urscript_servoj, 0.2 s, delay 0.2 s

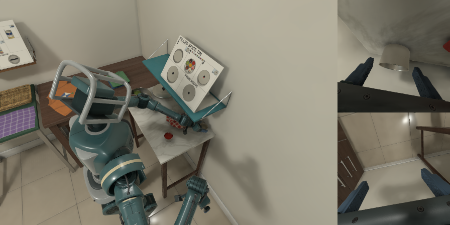R joints 89 102 -87 135 86 -83 33, 302 -388 204, 17 0 -99, 0 100 0, 110. L joints 64 10 -90 60 21 -43 70, 677 22 45, 76 -14 -64, 17 99 -1, 82. Torso joints 426. Base. Camera 46 -544 1084, 35 58 -74, 86 -51 1
servoj([1.5576, 1.7792, -1.5240, 2.3594, 1.5072, -1.4485, 0.5809]) # right
rq_move(0) # right
servoj([1.1241, 0.1815, -1.5640, 1.0429, 0.3738, -0.7546, 1.2206]) # left
rq_move(65) # left
set_torso([0.426])
set_base([0.000, 0.000, 0.0000])

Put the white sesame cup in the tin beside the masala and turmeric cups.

servoj([1.1117, 0.1560, -1.5613, 0.9909, 0.3635, -0.7316, 1.2230]) # left
rq_move(123) # left
